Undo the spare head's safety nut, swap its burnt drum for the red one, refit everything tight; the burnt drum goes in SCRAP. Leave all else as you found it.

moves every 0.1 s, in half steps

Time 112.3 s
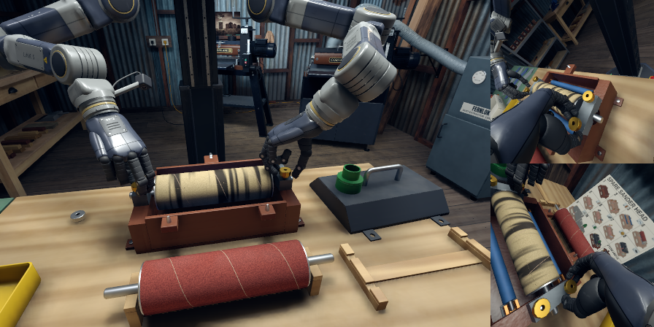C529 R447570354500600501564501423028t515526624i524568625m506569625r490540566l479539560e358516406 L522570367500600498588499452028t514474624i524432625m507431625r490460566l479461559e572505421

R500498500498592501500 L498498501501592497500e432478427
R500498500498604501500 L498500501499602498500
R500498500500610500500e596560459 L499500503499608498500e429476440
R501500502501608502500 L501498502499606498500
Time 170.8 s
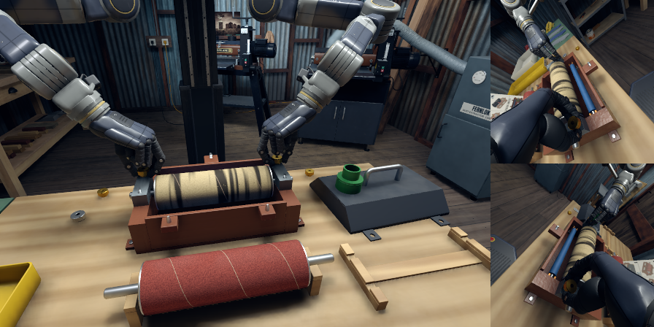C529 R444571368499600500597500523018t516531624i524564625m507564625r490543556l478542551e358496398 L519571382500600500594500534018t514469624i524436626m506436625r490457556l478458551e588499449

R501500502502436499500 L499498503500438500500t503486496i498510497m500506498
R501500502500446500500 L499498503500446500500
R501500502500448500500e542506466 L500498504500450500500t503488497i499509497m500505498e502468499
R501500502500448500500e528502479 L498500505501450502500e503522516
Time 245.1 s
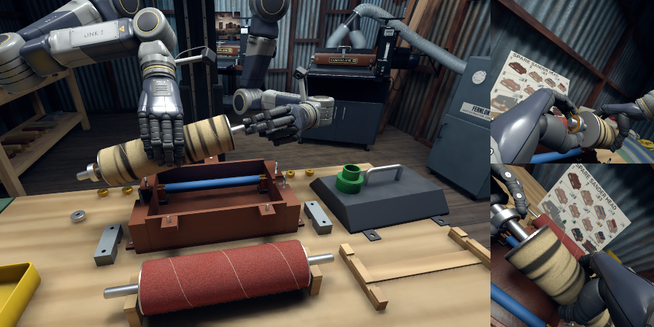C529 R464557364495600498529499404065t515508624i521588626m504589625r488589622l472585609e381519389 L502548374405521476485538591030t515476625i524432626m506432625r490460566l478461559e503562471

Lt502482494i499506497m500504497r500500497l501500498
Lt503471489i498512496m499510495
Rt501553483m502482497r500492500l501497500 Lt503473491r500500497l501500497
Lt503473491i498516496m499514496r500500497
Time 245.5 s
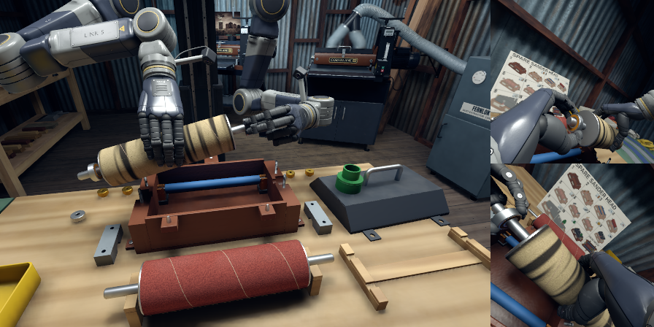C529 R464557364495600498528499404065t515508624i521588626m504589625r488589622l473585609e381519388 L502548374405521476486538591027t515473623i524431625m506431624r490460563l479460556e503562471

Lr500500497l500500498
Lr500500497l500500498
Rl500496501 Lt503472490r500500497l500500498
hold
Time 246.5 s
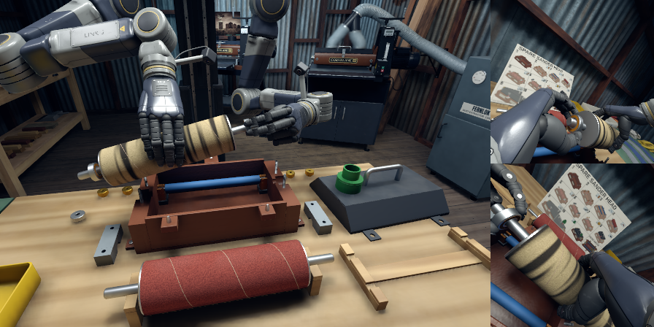C529 R464557364495600498528500404065t515508624i521588626m505589625r488589622l472585609e382519388 L502548374405521477482524595027t512473624i524432625m505431625r490459557l478459552e501562471

L504498505560486517500t507472490m500513495r499499499l500499499
L504498505564486515500t510472491
L506496504566486516500t512472491r499498499
L506496504566484516500
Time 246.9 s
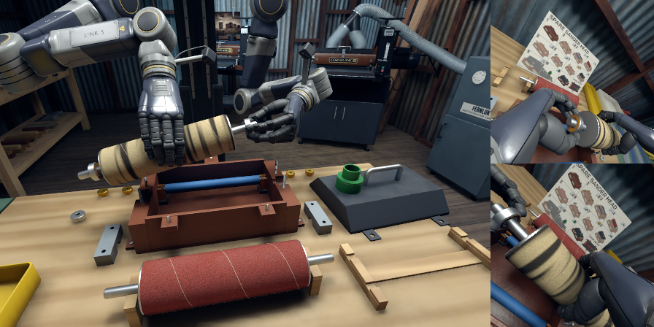C529 R464557365495600498528500404065t515508624i521588626m505589625r488589622l473585609e382519388 L502548374405521477472476593026t509473623i525432625m506432625r490458556l478458551e506562472

L506498504566484516500t513472490r500499500
L504500505566486516500e659492497
L504500505566486516500
L504500505566486516500
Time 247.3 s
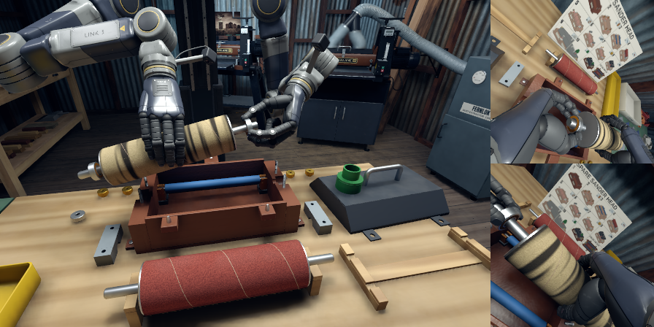C529 R465557365495600498529500404065t515508624i521588626m505589625r488589622l473585609e382519388 L503548374405521476468432566027t513473624i525433625m506431625r490457556l478458551e534561471

L502498504566486516500
L502498504567486518500
L502498504569486517500e573456434
L502498504568486515500t510471489i497514496m500514494
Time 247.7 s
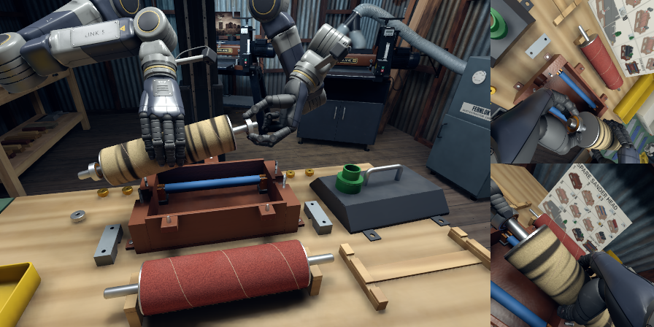C529 R465557365495600498529500404065t515508624i521588626m505589625r488589622l473585609e382519388 L503548374405521476474406521027t514473624i525433625m506431625r490457556l478458551e553553458

L502498505566486516500
L502498505567486518500
L502498505566486516500e532460448
L502496505558488516500
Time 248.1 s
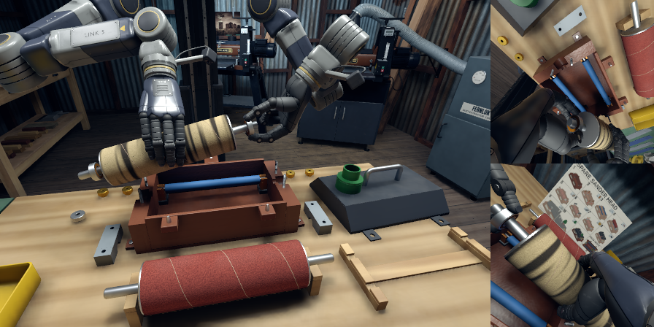C529 R465557365495600498529500404065t515508624i521588626m505589625r488589622l473585609e382519388 L503548374405522476486405472027t516473624i524433625m506431625r490457556l478458551e560546447

L502496505543492512500
L502498505510500502500
L502498505475508494500
L502498505451512489500e501512532
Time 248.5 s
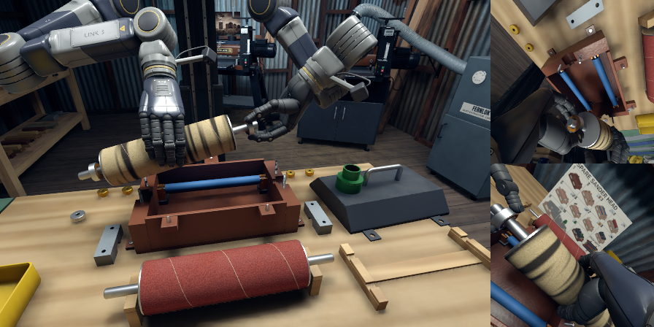C529 R465557365495600498529500404065t515508624i521588626m505589625r488589622l473585609e382519388 L503548374405522476488408464027t518473624i524432625m506432625r490457556l478458551e561544445

L502498505439514486500t504472490
L504498505434514486500
L504498505434516484500t496472490i497516495m500510496
L503498503434516484500t492473490
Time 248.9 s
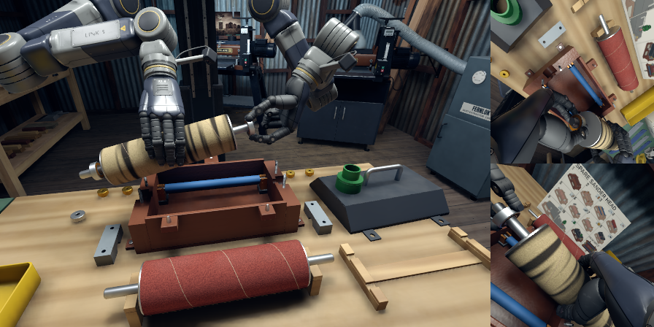C529 R465557365495600497528499404065t517508624i521588626m505589625r488589622l473585609e382519388 L504548374405521476476404511024t528472624i523432625m505435624r490457556l478458551e556551456

L503496503434514484500e453534561
L502498505433514482500t488474490i500515495
L502498505431516483500
L502498505431516483500t486474490
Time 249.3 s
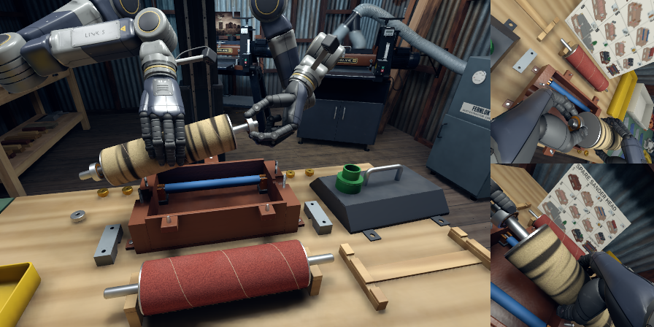C529 R465557365495600497529499404065t516508624i521588626m505589625r488589622l473585609e382519388 L504547374405520476469424558024t526472624i523433625m505434624r490457556l478458551e542559469

L502498505433514482500
L503498503431514483500
L503496501431516483500t490474490i499514496m501513495
L503498503431514483500e394494484
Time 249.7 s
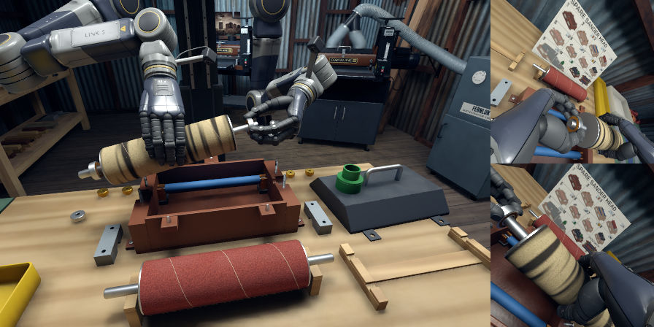C529 R465557365495600497529499404065t516508624i521588626m505589625r488589622l473585609e382519388 L504547374405520477471465589025t519472624i523433625m505431625r490457556l478458551e511563472

L504500505431514483500
R499490503500500500500 L503500507431514483500t495472490m500519493
L504500505433514482500t499480493i499505499m499521492
Rt500554483m500483497 L502500504442512484500t506491497i499504500m499508498
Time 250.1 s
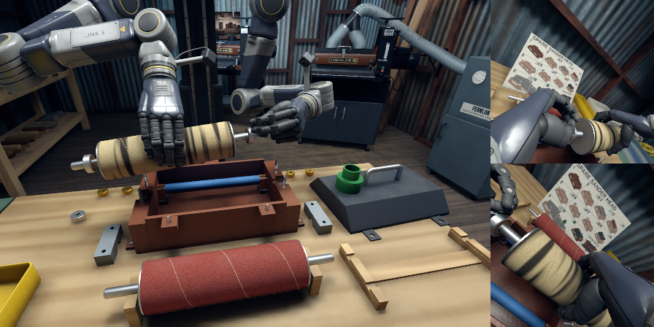C529 R464557365494600497529499404065t514508624i521587626m505588625r488589622l473586609e382519388 L504547374405521476479516596000t512451617i522445622m506443621r490457556l478458551e502562471

R501490502 L502500504454510490500t505496499i500503500m500504499
L500500504473506494500t504498500i500502500m500504500
L500500504490502498500t502503502i500499500m500501500
Lt502508504i500497501m500499501
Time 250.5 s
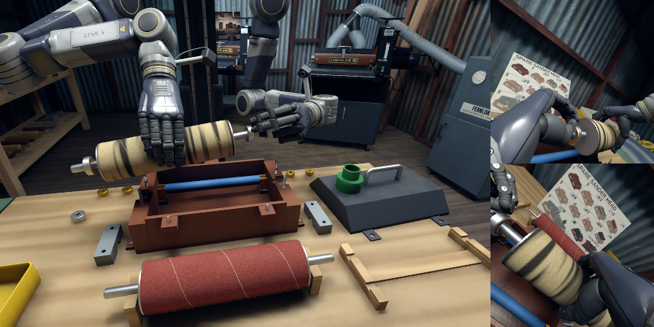C529 R464557364494600497529499404065t513508624i521587626m504588625r488589622l473587609e381519388 L505547374405521476485538591000t514451618i523445623m506443623r490457556l478458551e506563471

Lt501510504i500496501m500498501
Lt501520506i501491502m501492502r500502507l501503506
Rt505554483i500472496r501492500 L497500503t500531505i501484502m500484502
Lt500539503i501481501m500481501
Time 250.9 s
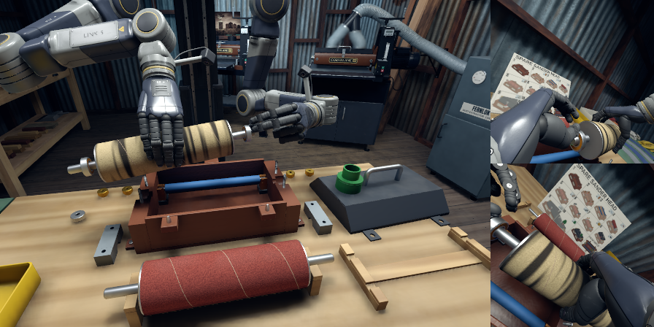C529 R464557365494600497530499405065t509507624i522586626m504588625r488590622l473588608e381519389 L505547374405521476485538591015t516464623i524435625m506435625r490459561l479460555e506563471

Lt499537500i500487500
Rt512555483i498475496m500484497r499492500l498492502 Lt499531498m500494500r500500502l500500502
Lt500524498r500500502
Lt500499500r500500502
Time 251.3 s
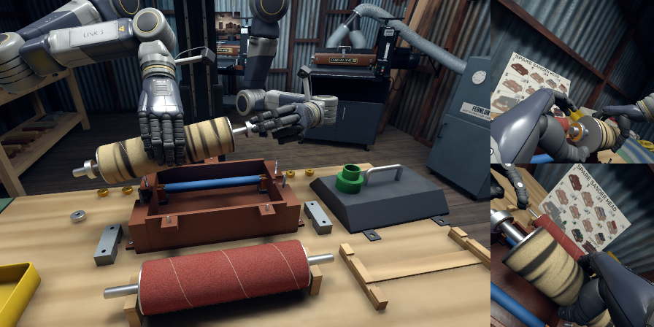C529 R464557364495600497530499405065t516507624i522587626m504588625r488588622l472585609e381519388 L505547374405521476485538591065t516502622i524422625m506422625r490459564l478461558e506563471

Rt504554483i499472496m500483497r500493500l499498500 Lt501486502r500500502l501500502
Lt501484502
Lt499489501r500501501
Rt502554483i499471496r501492500l501497500 L500498504
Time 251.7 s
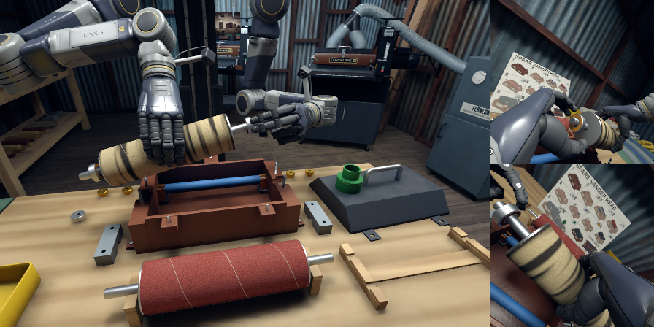C529 R464557364495600497529499404065t517508624i521587626m504588625r487588622l472584609e381519389 L505547374405520476485538591051t516487625i524422625m506422625r490459566l479461560e506563471

hold
L502498504
Rt501554483l500499500 L512496508
L523494512
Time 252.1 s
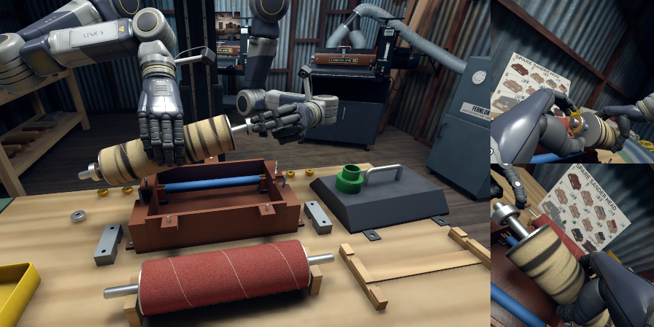C529 R464557364495600497529499404065t517508624i521587626m504588625r488588622l472584609e381519389 L506547375405521476485538591049t515485625i524422625m506422625r490460566l479461560e507563471

L529492511
L526492510
L517494508
hold
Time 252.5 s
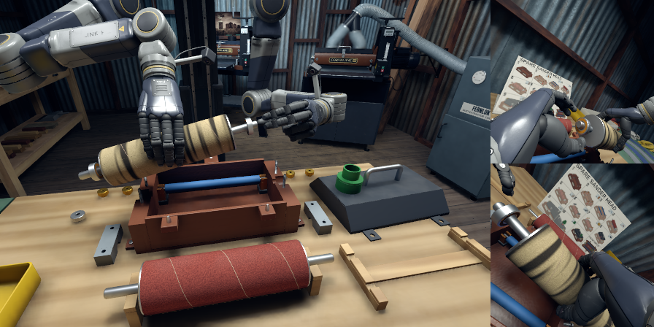C529 R464557364495600497529499404065t517508624i521587626m504588625r488588622l472584609e381519389 L511546376405521476485538591049t515485625i524422625m506422625r490460566l479461560e511563472

hold
Rt500554483r501493499l501499500
L499500503
L502500499500504500500
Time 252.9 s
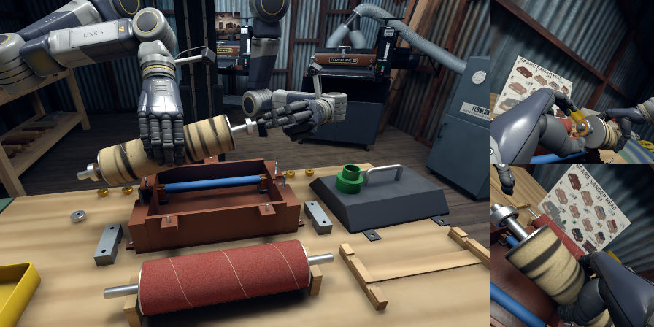C529 R464557364495600497529499404065t516508624i521587626m504588625r488588622l472585609e381519389 L511546376405520476485538591049t515485625i524422625m506422625r490460566l479461560e511563472

R502492504501502502500 L506498493500508500500
L507498490500508500500e573496511
R503492503500502500500 L507500492502506499500e563494509
R501492502500504500500 L505500498
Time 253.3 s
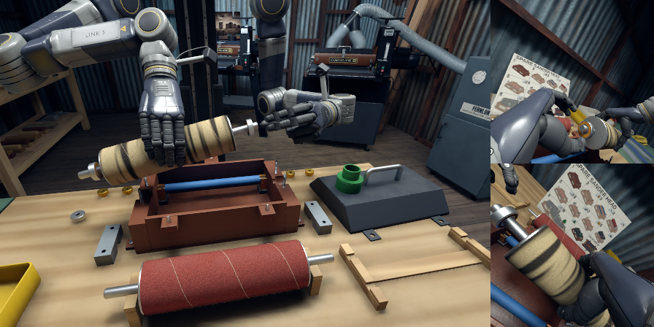C529 R465557364495600498527500404065t515508624i521587626m504588625r488589622l472585609e382519388 L513546373404521482491537593049t515485625i524422625m506422625r490460566l479461560e524563474

hold
R499490503498502501500
hold
hold
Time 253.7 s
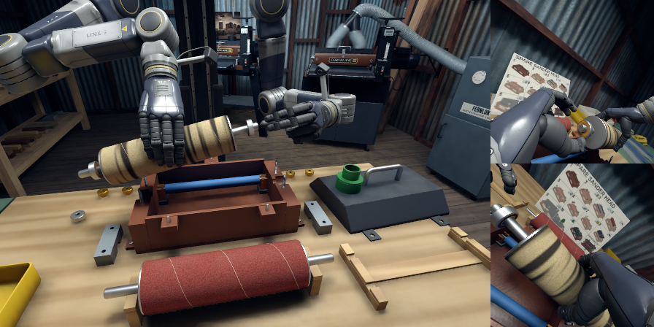C529 R465557364495600498526499403065t515508624i521587626m504588625r488589622l472585609e383519388 L512546373404521482491537593049t515485625i524422625m506422625r490460566l479461560e525562474

R502492504501502502500
hold
hold
L499498503
hold
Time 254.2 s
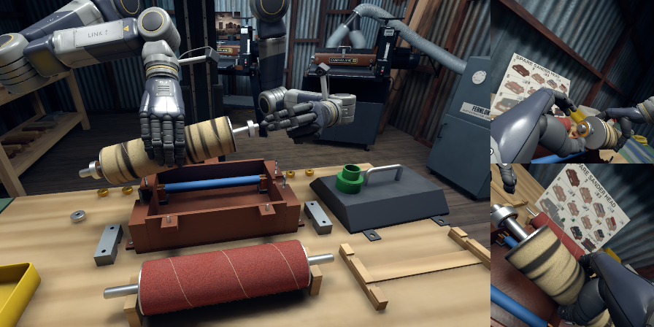C529 R465557364494600499525500403065t515508624i521587626m504588625r488589622l472585609e383519388 L512546373404521482491537593049t515485625i524422625m506422625r490460566l479461560e525562474

L497500503t500498500i500501500m500501500
L488504503499500503500t500493499i500503500m500503499r500500499l500500499
L477506504499498503500t500498500i500501500m500501500r500499500l500500499
L472506502499498503500t500490498i500506499m500505499r500500499l500500499
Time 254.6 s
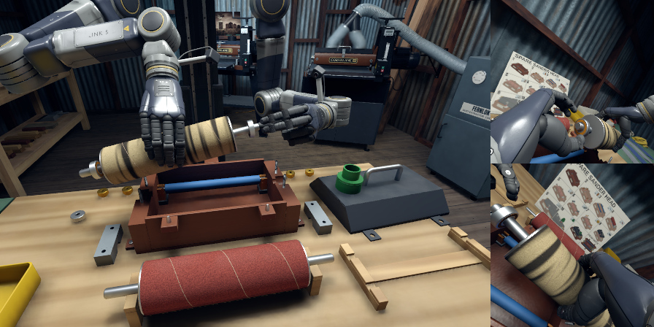C529 R465557364494600499525500403065t515508624i521587626m504588625r488589622l472585609e383519388 L509547373404520481489537592043t515481624i524424625m506423625r490460566l479461559e521563473

Rl501497501 L470506501t500502500i500499500m500500501r500500501l500500501
L471506500l500500501
L478502501i500497501
L487500501m500499500
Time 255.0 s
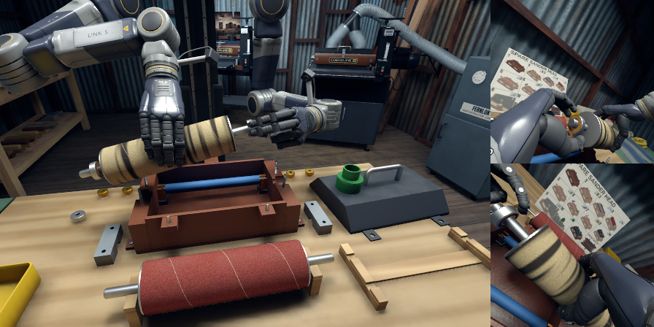C529 R465557364494600499525500403065t515508624i521587626m504588625r488589622l473585609e383519388 L504548372404519481489537592044t515482624i524423625m506424626r490460566l479461560e515563473

hold
Lt500501500
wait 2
L500498504500498500500
L500498504499498498500t500496500i500505500m500504500
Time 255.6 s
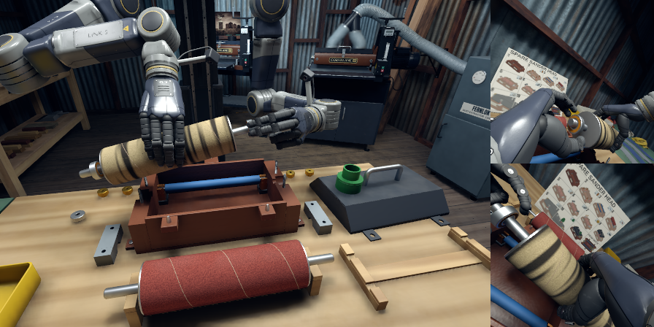C529 R465557364494600499525500403065t515508624i521587626m504588625r488589622l473585609e383519388 L504548372404519480489537592045t515483624i524423626m506423625r490460566l479461560e514563472

Lt500488500i500512500m500512500
Li500513500m500512500
Lt500490500i500506500m500505500
Lt500496499i500504499m500502499r500500499
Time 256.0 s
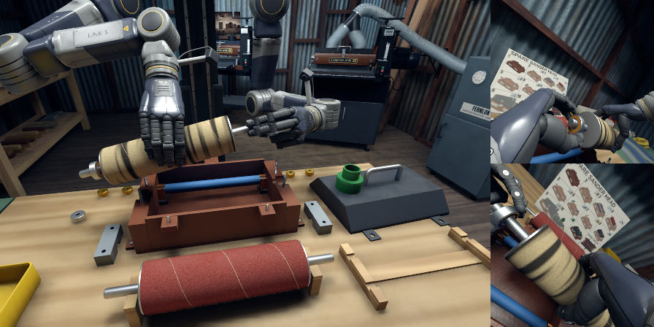C529 R465557364494600499525500403065t515508624i521587626m504588625r488589622l472585609e383519388 L504548372404520480489537592030t515476625i524432626m506432626r490460566l479461560e514563472

Lt501483495i499509497m500507497r500500497l500500498
Lt503473490i498515495m500513494l501500497
L500498504t503469489i497517495m499514494r500500497
Lt504469489i497518494m499515494r500500497l501499497
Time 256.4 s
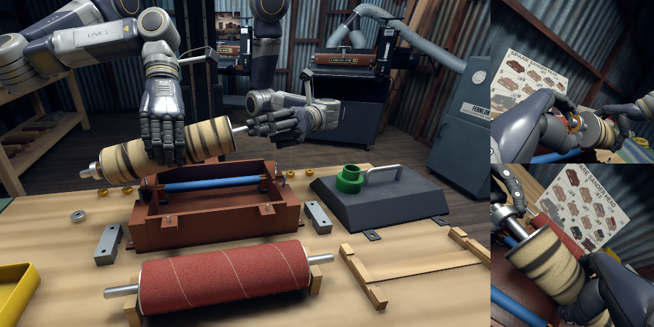C529 R465557364494600499525500403065t516508624i521587626m504588625r488589622l472585609e383519388 L504548372404520480489537592027t515475624i524433626m506434625r490460563l479461557e514563472

Lr500500497
Lr500500497l500500498
Lr500500497l500500498
hold
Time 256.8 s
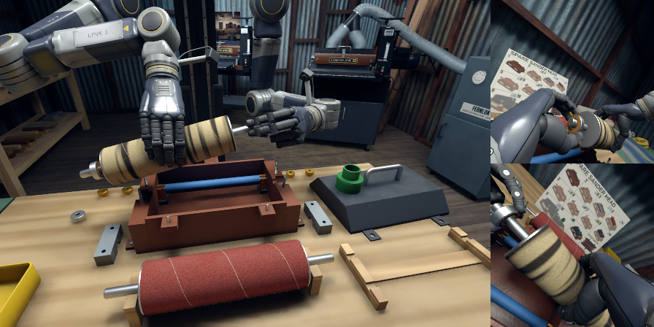C529 R465557364494600499525500403065t515508624i521587626m504588625r488589622l473585609e383519388 L504548372404520480489537592027t515475624i524433626m505434625r490460559l479460554e514563472

Lr500499497l500499498
hold
hold
L502498504519496503500r500499499l500499498
L502498505538492507500
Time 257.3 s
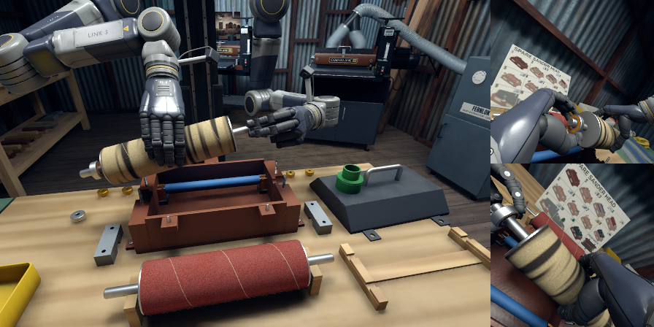C529 R465557364494600499525500403065t516508624i521587626m504588625r488589622l473585609e383519388 L504548372404520480486528595026t513475624i525433626m505434625r490459557l478459552e513563472

Rt500554483r500492500 L502498505553488511500
L504498505563486513500t507469489r499499499
L504496505565486512500
L506496504565486512500t512469489r500499499
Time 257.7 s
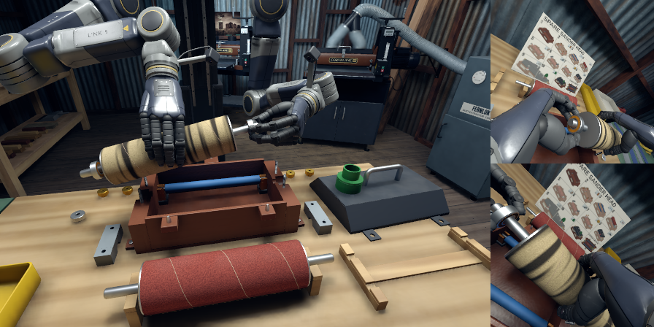C529 R465557365494600499525501403065t515508624i521587626m504588625r488589622l473585609e384519387 L504548372404520480476482595026t509474624i525434625m506434625r490458556l478458551e512563472

L506498504567486513500e609498508
L504498505567486513500
L505498506567486513500t513469489
L504498505567486513500
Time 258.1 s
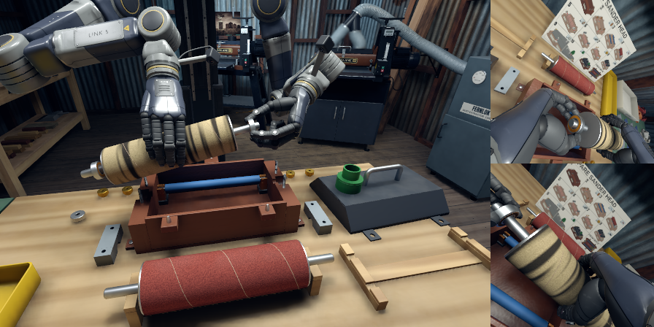C529 R465557365494600499525501403065t515508624i521587626m504588626r488589622l473585609e384519387 L505548373404520480472436571026t511475624i525434625m506434625r490457556l478458551e535561471

L503498503567486513500e611460450
L503498503567486513500
L503498503567486513500t512468488i496518494m500513495
L503498503567486513500
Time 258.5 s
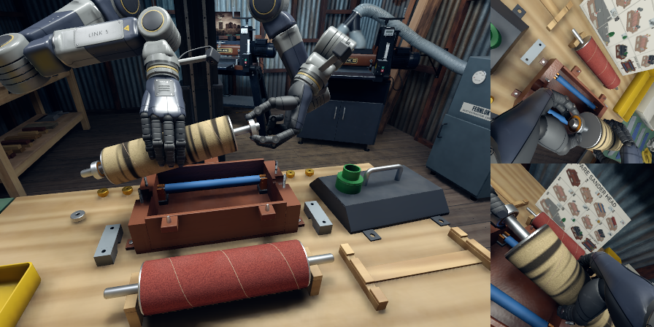C529 R465557365494600499525501403065t515508624i521587626m504588626r487589622l473585609e384519387 L505548372404521480474408528026t512475624i524433625m506435625r490457556l478458551e554553460

L503496503567486513500e549454434
L503496503567486513500
L504498505568486515500
L502498505567488513500e529458447
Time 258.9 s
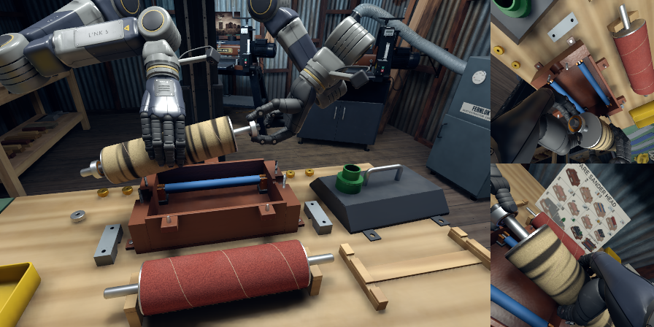C529 R465557365494600499525501403065t515508624i521587626m504588626r487589622l473585609e384519387 L505548373404521480484404477026t513475624i524433626m506435625r490457556l478458551e561545448

L502496504558490511500t512468488e538448457
L503496503544492509500e535452471
L504498505510498502500
L504498505474506496500
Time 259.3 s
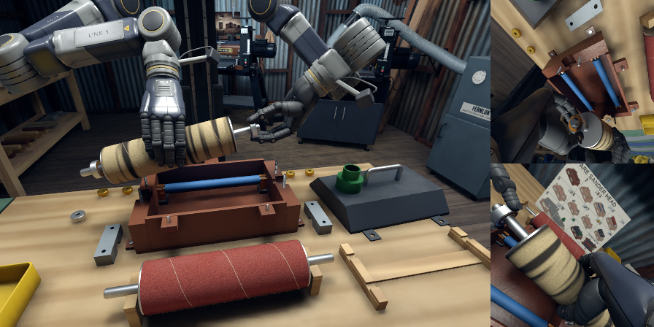C529 R465557364494600499525501403065t516508624i521588626m504588626r487588622l473585609e384519387 L505548373404521481488409460026t517475624i523433626m506436625r490457556l478458551e567537443

L504496505450510492500e504512533
L503496503440512488500
L503498503435514488500t503468488m500509497
L503498503433516487500t498468488i498520493m500507497
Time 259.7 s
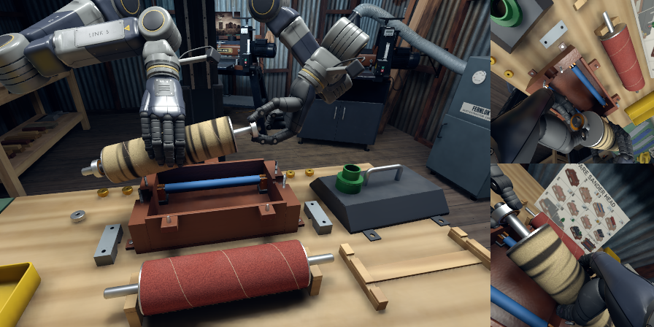C529 R465557364494600499524500403065t517508624i521588626m504588625r487588622l472584609e384519387 L505548373404521481478403505024t527474624i522432626m506440624r490457556l478458551e566542452

L503498503433514487500t494469488i499521493m500505498
Rt497553483m502482496r502492500 L503498503433514487500t491469489
L504496505430514486500
L504496505430514486500t490470489
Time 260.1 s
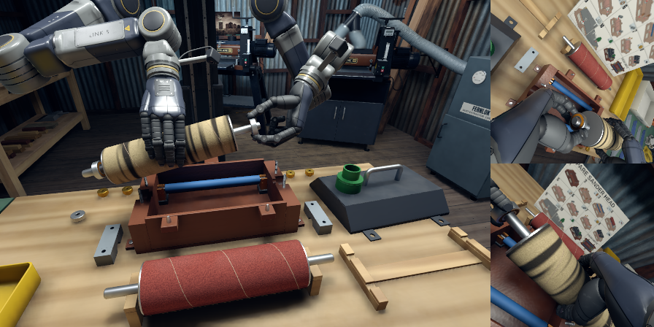C529 R465557364494600498524500403065t517508624i521588626m505588625r488588622l473584609e384519387 L505548373404520480472420553024t526474624i524431626m505439624r490457556l478458551e556552465

L503498503432514485500
L503498503433516487500t490470488
L503498503431516487500e402530535
L503498503430514486500t491470489m501507497e378528516
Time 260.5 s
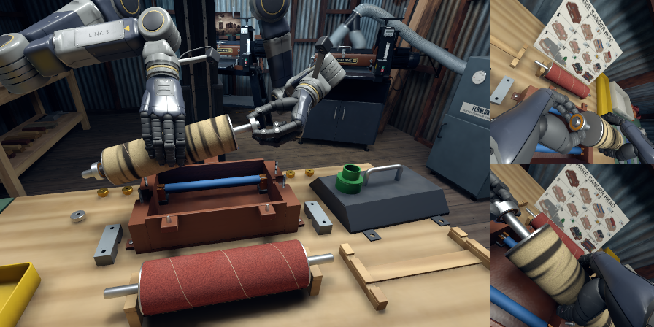C529 R465557364494600498525500403065t516508624i522588626m505588625r489589622l473584609e384519387 L506548373404520481474458587025t520474624i524431626m505437625r490457556l478458551e536560476

L505496502430512486500e355522484
L503496503430514486500
L502498504430514486500e437500482
L502500505431514487500
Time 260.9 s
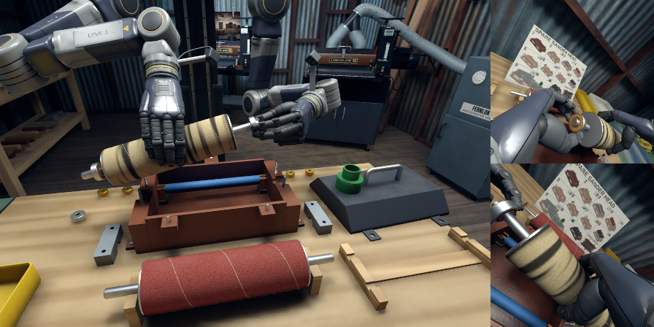C529 R465557364494600498525500403065t516508624i522588626m505589625r489589622l473585609e384519387 L506548372404520480482508598026t516474624i524431626m506436625r490457556l478458551e511563472

L505498506440512488500
Rt498553483r500492500l502497500 L507498506452508491500
R497492503 L504498505472506495500
L502498505488502499500
